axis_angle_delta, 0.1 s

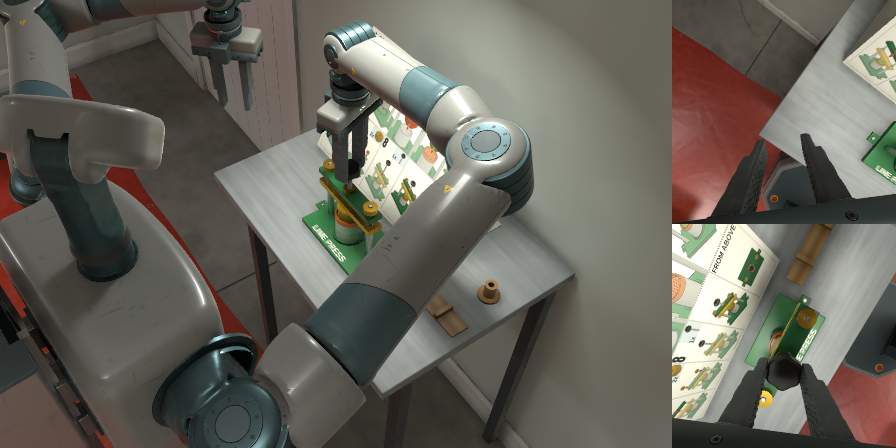R 540 152 198, 0 0 -100, -97 -23 0, 41. L 492 458 188, 0 0 -100, 61 -79 0, 43. Base. Camera -43 -534 1078, 41 51 -76, 77 -63 -1

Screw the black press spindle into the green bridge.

right position: 0.0 0.0 -0.1; rotation: 0.79 -0.60 0.14 0.4; gripper: 5.1
left position: 0.0 0.0 0.0
base: 0.0 0.0 0.0
